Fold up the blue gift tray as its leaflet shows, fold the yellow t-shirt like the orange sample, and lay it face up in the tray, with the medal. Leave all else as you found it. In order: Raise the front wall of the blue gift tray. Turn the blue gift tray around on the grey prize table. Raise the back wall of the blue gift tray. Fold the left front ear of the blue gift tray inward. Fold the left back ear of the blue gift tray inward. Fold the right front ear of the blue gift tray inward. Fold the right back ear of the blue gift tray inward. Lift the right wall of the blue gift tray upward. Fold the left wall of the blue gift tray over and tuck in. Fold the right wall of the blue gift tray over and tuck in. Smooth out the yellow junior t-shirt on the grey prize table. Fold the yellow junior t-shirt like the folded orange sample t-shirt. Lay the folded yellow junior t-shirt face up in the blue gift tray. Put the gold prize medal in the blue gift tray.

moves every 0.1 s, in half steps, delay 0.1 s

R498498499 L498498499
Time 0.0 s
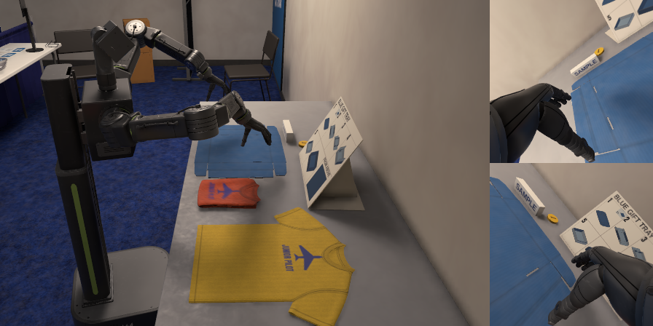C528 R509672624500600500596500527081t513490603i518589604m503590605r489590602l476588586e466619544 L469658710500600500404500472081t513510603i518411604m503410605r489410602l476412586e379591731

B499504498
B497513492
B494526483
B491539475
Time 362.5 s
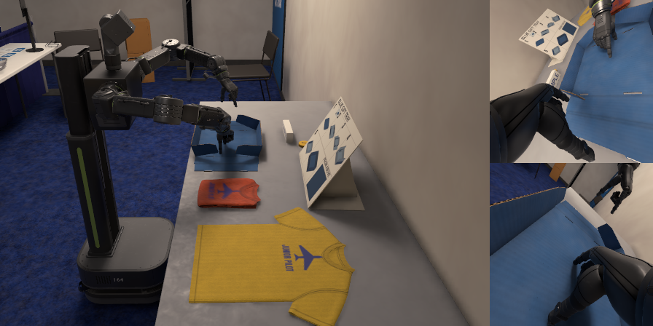C528 R476699670501600501516499599061t513489603i513588604m505537563r492534556l482533550e434628591 L479674744501600500431500573061t513510603i513411604m505463563r492467556l482468550e404625805

L429500514500532500500
L429502511502534501500
Rt502514503 L430506509500534503500
Rt502513503 L431514505500534503500
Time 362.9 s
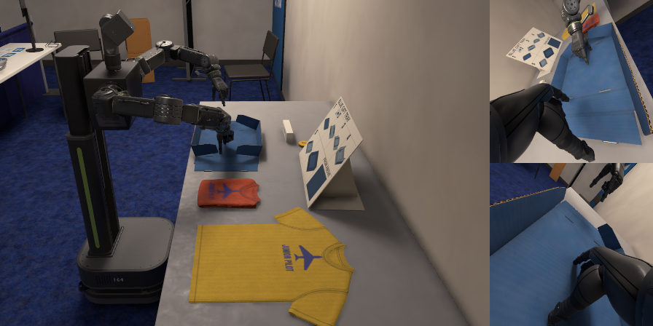C528 R476699670500600501516499599061t513489603i513588604m505537563r492534556l482533550e434628591 L466674746501600500446500584061t513510603i513411604m505463563r492467556l482468550e395627809

Rt502512503 L431520502499534502500
L429522501499534502500
Rt502511503 L429522501500532503500
L431522502500532503500
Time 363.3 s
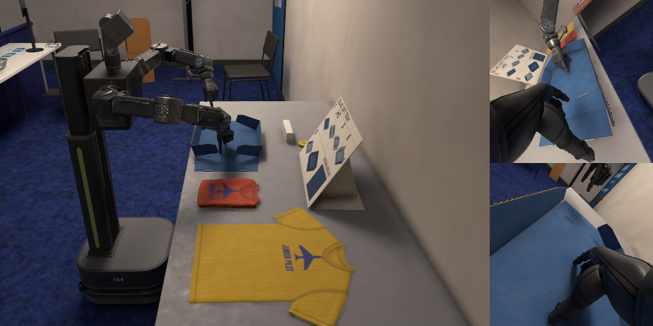C528 R476699670501600501516499599061t513489603i513588604m505537563r492534556l482533550e434628590 L453677747501600500467501594061t513510603i513411604m505463563r492467556l482468550e386632812

L431522502502534501500
L431522502502534501500
L442518501500528500500
L464512499
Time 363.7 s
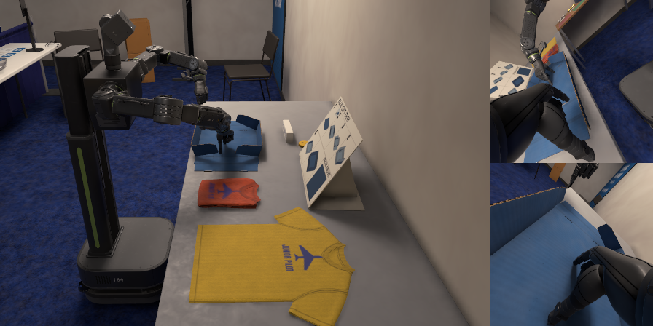C528 R476699670501600501516499599061t513489603i513588604m505537563r492534556l482533550e434628590 L442680748501600500484500599061t513510603i513411604m505463563r492467556l482468550e381634813

hold
L496502499500502503500
hold
hold
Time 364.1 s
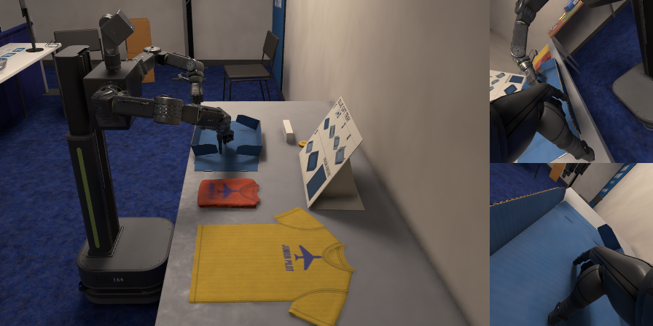C528 R476699670501600501516499599061t513489603i513588604m505537563r492534556l482533550e434628590 L438682748501600500491500600061t513510603i513411604m505463563r492467556l482468550e378635814

L501500498
Rt502511503
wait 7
L500514497
L500528497
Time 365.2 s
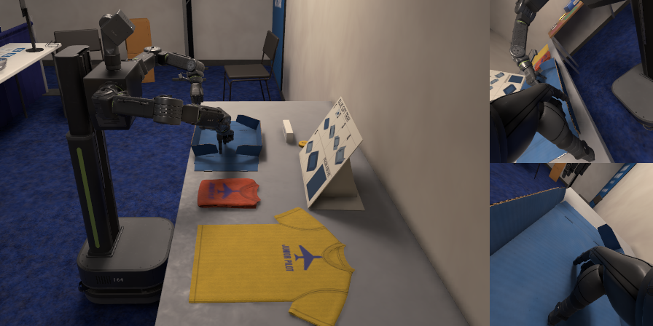C528 R476699670501600501516499599061t513489603i513588604m505537563r492534556l482533550e434628590 L438682748500600500491500600061t513510603i513411604m505463563r492467556l482468550e378635814

L500538497
L501540498
L500540500
L501538498
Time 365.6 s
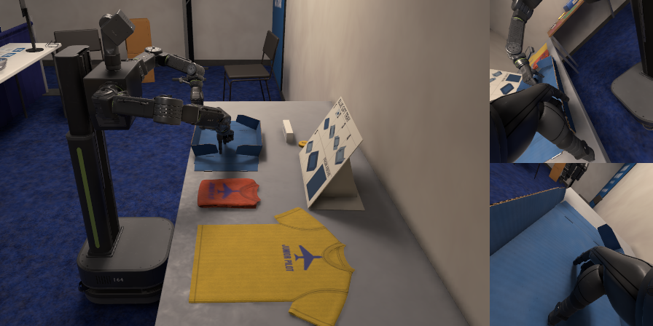C528 R476699670501600501516499599061t513489603i513588604m505537563r492534556l482533550e434628590 L438687748500600500491500600061t513510603i513411604m505463563r492467556l482468550e379636814

Rt503510503 L512524502
L523510504
L532496506
L536492504
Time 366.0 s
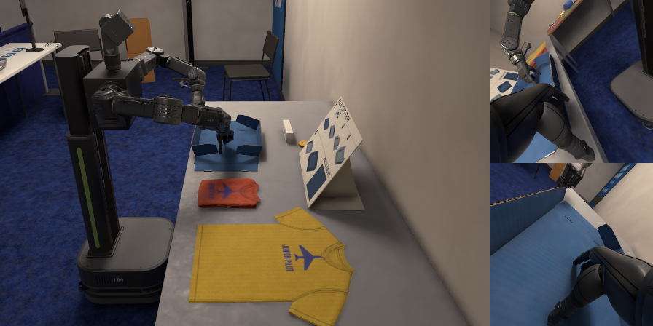C528 R476699670501600501516499599061t513489603i513588604m505537563r492534556l482533550e434628590 L439692748500600500491500600061t513510603i513411604m505463563r492467556l482468550e381636813

Rt502511503e503506505 L538488501e533484491
L538488498
L539488494
L537488489
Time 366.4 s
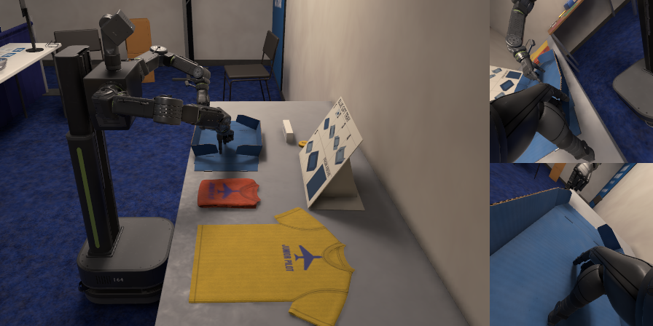C528 R476699670501600501516499599061t513489603i513588604m505537563r492534556l482533550e434628590 L446691748500600500491500600061t513510603i513411604m505463563r492467556l482468550e386634812

L537490484
L535490480
Rt502512503 L533490476
L530490473
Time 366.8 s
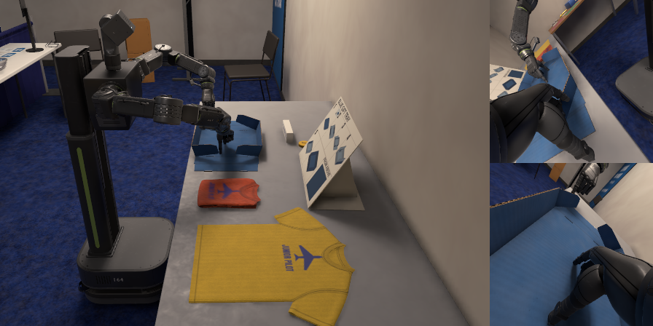C528 R476699670501600501516499599061t513489603i513588604m505537563r492534556l482533550e434628590 L453689746500600500491500600061t513510603i513411604m505463563r492467556l482468550e395631810

L527492471
Rt502511503 L524494468
L521494465
L518494463
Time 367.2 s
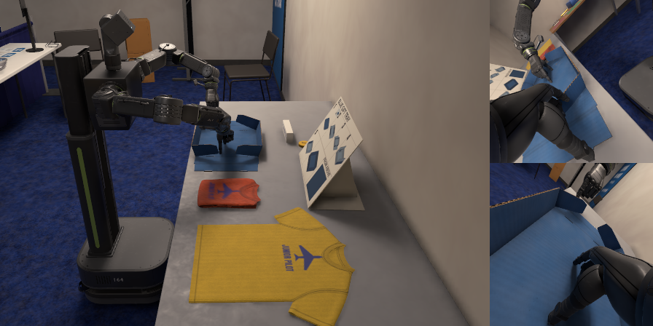C528 R476699670501600501516499599061t513489603i513588604m505537563r492534556l482533550e434628590 L457688742500600500491500600061t513510603i513412604m505463563r492467556l482468550e399630808

L516496462
L512496461i500500499
L506498458i500501500
L502500457i500501500
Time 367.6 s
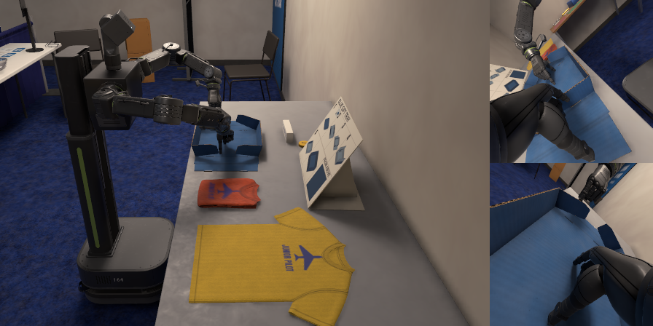C528 R476699670501600501516499599061t513489603i513588604m505537563r492534556l482533550e434628590 L460687735500600500491500600060t513510603i513413604m505463563r492467556l482468550e406629804

L497500456i499502500e523486485
L495502459i500503501
L491502461i500503501
L485504462i500503501
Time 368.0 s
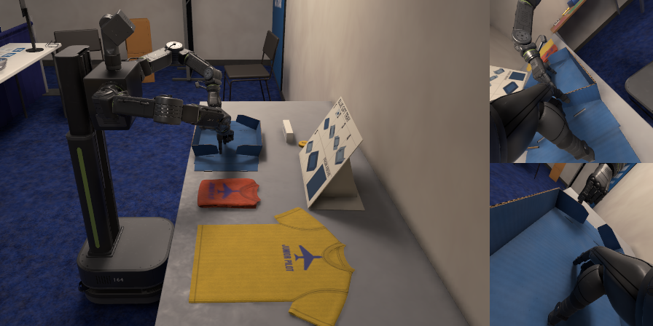C528 R476699670501600501516499599061t513489603i513588604m505537563r492534556l482533550e434628590 L460687728500600500491500600059t513510603i512416604m505463563r492467556l482468550e409627802

L481506463
L481506466i500502500
L486504476i501502500
Li501501501
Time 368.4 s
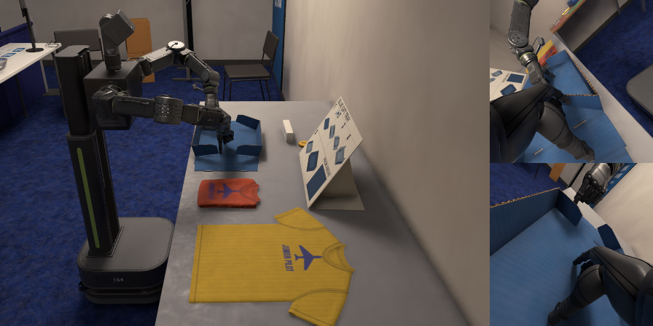C528 R476699670501600501516499599061t513489603i513588604m505537563r492534556l482533550e434628591 L457688722500600500491500600057t513511603i512419605m505463563r492467556l482468550e412626800

hold
Rt502510502 Li501501500
hold
Li500499500
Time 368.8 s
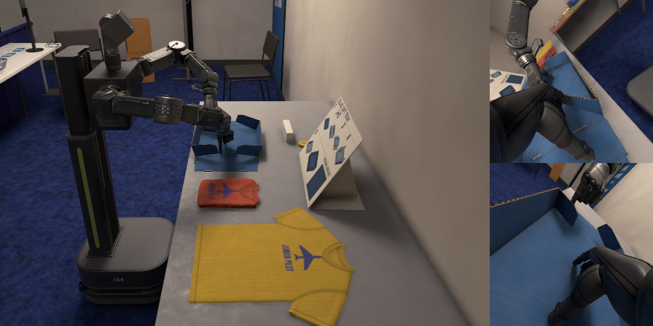C528 R476699670501600501516499599061t513488603i513588604m505537563r492534556l482533550e434628591 L456688720500600500491500600056t513511603i513421606m505463563r492467556l482468550e412626800

hold
hold
hold
Rt502509502 Li500499499
Li500498499
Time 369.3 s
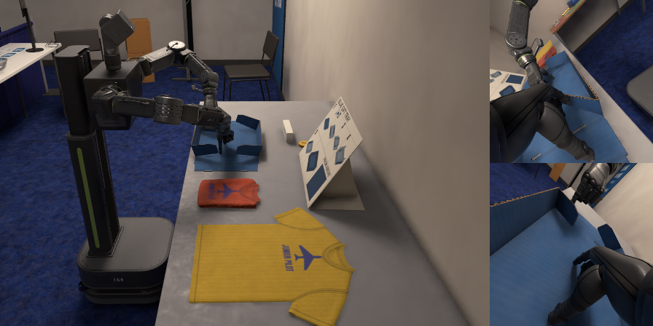C528 R476699670501600501516499599061t513489603i513588604m505537563r492534556l482533550e434628591 L456688720500600500491500600056t513511603i513421606m505463563r492467556l482468550e412626800

Li500497499
hold
hold
Li500499500
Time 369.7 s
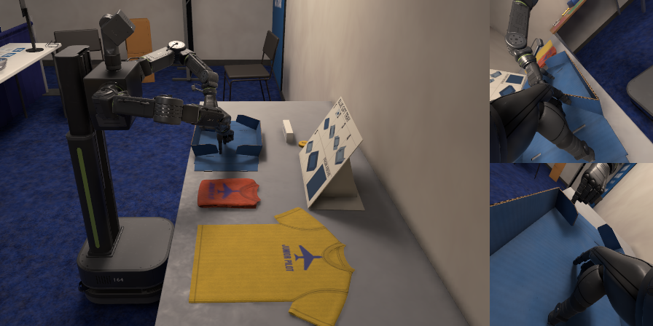C528 R476699670501600501516499599061t513489603i513588604m505537563r492534556l482533550e434628591 L456688720500600500491500600057t513511603i513419605m505463563r492467556l482468550e412626800

hold
L505498507t500491501i499503499
Rt502508502 L514496524t500487497i499510489
L521494541t500484490i500511486
L520494551t500487487i501508488
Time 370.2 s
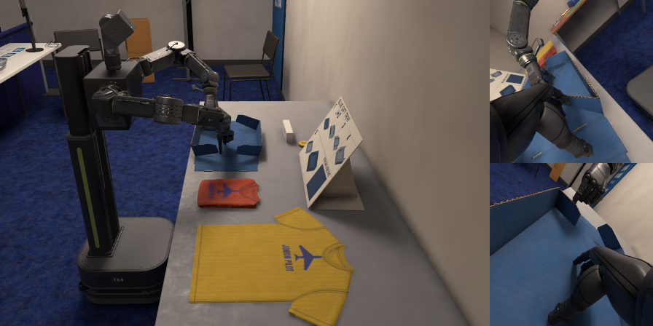C528 R476699670501600501516499599061t513489603i513588604m505537563r492534556l482533550e434628591 L457687722500600500491500600046t513503603i512425603m505463563r492467556l482468550e412626800

L516494555t500490490i501508495
L508498559t501490496i501503499
Rt501508502 L498500558t500497499i500505500e469506518
L491502558t500498500i500501500e461504522
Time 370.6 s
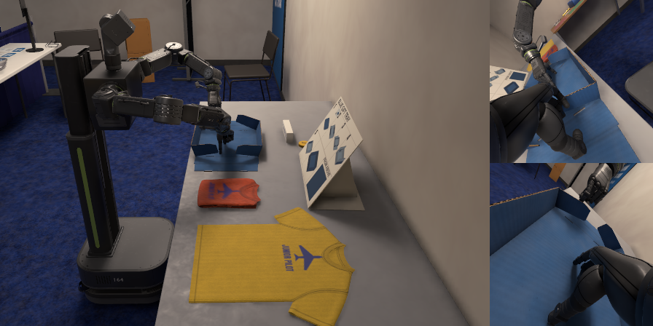C528 R476699670501600501516499599061t513489603i513588604m505537563r492534556l482533550e434628591 L460687731500600500491500600026t513487591i513436592m505463563r492467556l482468550e407628803

L484504554t500496499i501506498m500500499r500499499l500500499
Rt501507502 L478506552t500500499i500501500
L482500550t500500499i500502500
L495490550t501494498i501507498m500500498r500500499l501499499
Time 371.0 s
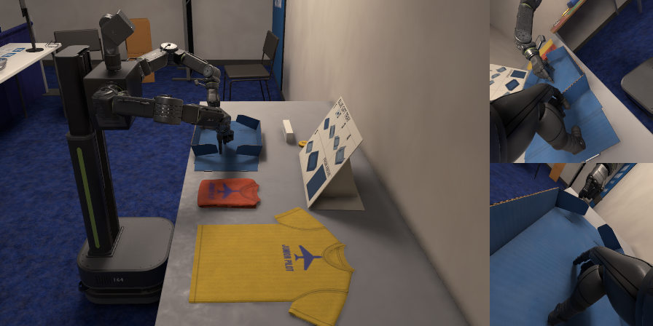C528 R476699670501600501516499599061t513488603i513588604m505537563r492534556l482533550e434628591 L458687741500600500491500600020t513484590i514440591m505463562r492466555l482468550e400630807

L514484543t500499500i500499500m500500501r500500501l501500500
Rt502507502 L534488531497502500500t500500501m500500501
Rt502507501 L548496517494506501500l500500501
L556502510493506499500
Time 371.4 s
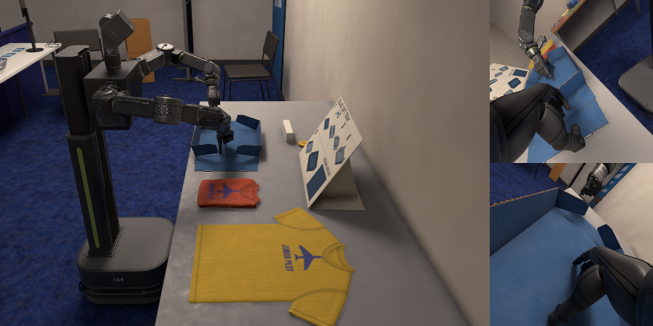C528 R476699670501600501516499599062t512488602i513587604m505537563r492534556l482533550e434628590 L459685749500600499491501600018t513482590i514440591m505463562r492466555l482467550e396631809

L559506505493506499500
Rt502506501 L557508503493506499500e550498474
Rt501505501 L554516498493506499500
L546528494493506499500
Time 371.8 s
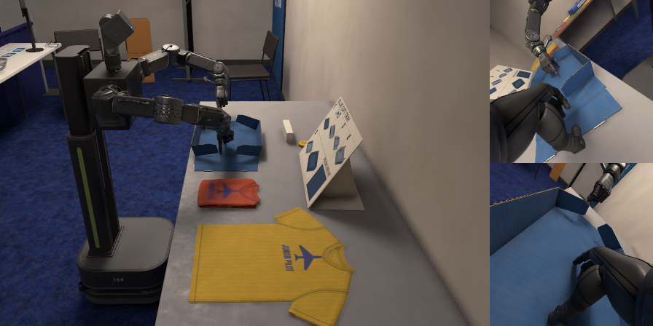C528 R476699670501600501516499599062t513488602i513588604m505537563r492534556l482533550e434628591 L470686750500600494495506600020t513483591i514438591m505463562r492466556l482467550e406631804

L542538490493504499500
L541542488493504499500
L535536490494504498500
L522524492
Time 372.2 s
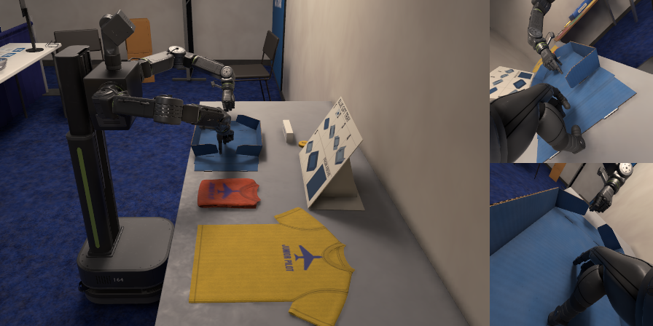C528 R476699670501600501516499599062t513488602i513588604m505537563r492534556l482533550e434628591 L477693749499599489499511599020t513483591i514438591m505463562r492466556l482467550e414634800

L508510496
hold
L498500499500500500500
hold
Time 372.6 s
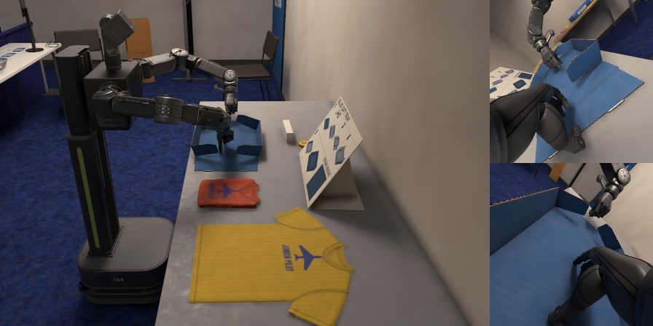C528 R476699670501600501516499599062t513488602i513588604m505537563r492534556l482533550e434628591 L479695748500599488500512599020t513483591i514438591m505463562r492466556l482467550e414635799

hold
hold
hold
hold
hold
hold
hold
hold
hold
hold
hold
hold
Rt501505501
hold
hold
hold
hold
hold
Rt502505501
hold
hold
hold
hold
hold
hold
hold
hold
hold
hold
hold
hold
hold
hold
hold
hold
hold
hold
hold
Rt503505501
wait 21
Ri500488503
hold
hold
hold
hold
hold
hold
hold
hold
R497522497
R497524497
Ri501488503
hold
hold
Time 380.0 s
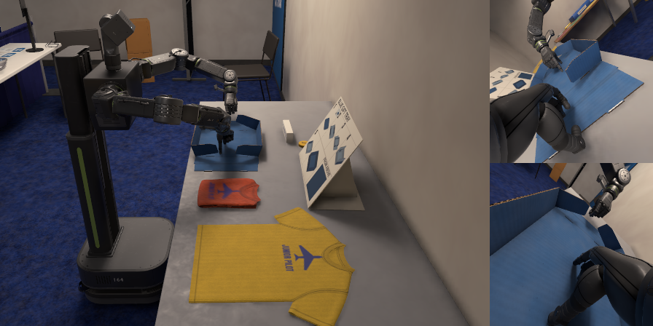C528 R476699670501600501516499599062t513488602i513587604m505537563r492534556l482533550e434628591 L479695748500599488500512599020t513483591i514438591m505463562r492466556l482467550e414635799

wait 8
L501508498
L501516498
L501522498
L501522498
